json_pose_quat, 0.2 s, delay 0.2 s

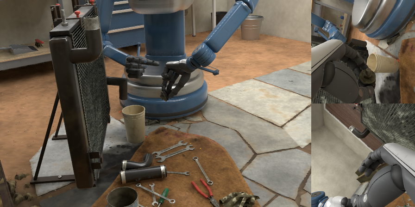R 609 89 486, 48 87 8, 84 -48 24, 65, tips 21 23 177, 33 110 178, 9 109 178, -14 57 93, -31 55 85. L 625 181 349, 24 -51 -83, 84 54 -9, 40, tips 23 -36 176, 34 -97 178, 8 -97 177, -15 -61 80, -31 -59 73. Camera 2070 505 942, -88 -24 -40, -24 97 -6
{"right": {"position": [0.609, 0.089, 0.486], "rotation": [0.294, -0.537, -0.415, -0.674], "gripper": 0.065, "thumb": [0.021, 0.023, 0.177], "index": [0.033, 0.110, 0.178], "middle": [0.009, 0.109, 0.178], "ring": [-0.014, 0.057, 0.093], "little": [-0.031, 0.055, 0.085]}, "left": {"position": [0.625, 0.181, 0.349], "rotation": [0.234, 0.447, 0.845, -0.176], "gripper": 0.040, "thumb": [0.023, -0.036, 0.176], "index": [0.034, -0.097, 0.178], "middle": [0.008, -0.097, 0.177], "ring": [-0.015, -0.061, 0.080], "little": [-0.031, -0.059, 0.073]}}

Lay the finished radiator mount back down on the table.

{"right": {"rotation": [0.294, -0.537, -0.414, -0.674], "little": [-0.030, 0.055, 0.085]}, "left": {"position": [0.606, 0.141, 0.259], "rotation": [0.326, 0.396, 0.840, -0.177], "gripper": 0.025, "thumb": [0.026, -0.077, 0.161], "index": [0.031, -0.075, 0.172], "middle": [0.008, -0.079, 0.170], "ring": [-0.015, -0.061, 0.079]}}
